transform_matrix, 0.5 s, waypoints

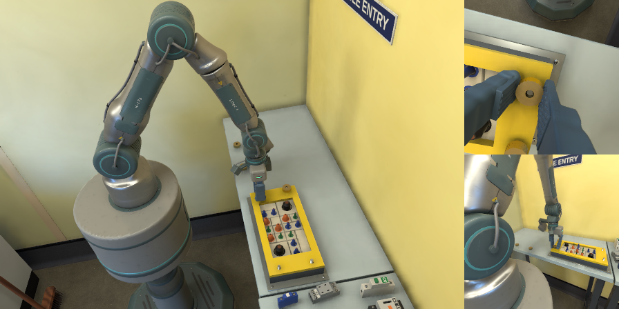R 406 -153 59, 0 0 -100, 38 93 0, 26. Base. Camera 40 -889 973, 27 69 -67, 89 -45 -11
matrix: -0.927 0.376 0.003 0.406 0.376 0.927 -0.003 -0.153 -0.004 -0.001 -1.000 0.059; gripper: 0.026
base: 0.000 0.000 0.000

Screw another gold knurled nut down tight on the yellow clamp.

matrix: 0.024 1.000 -0.002 0.413 1.000 -0.024 -0.001 -0.165 -0.001 -0.002 -1.000 0.059; gripper: 0.000
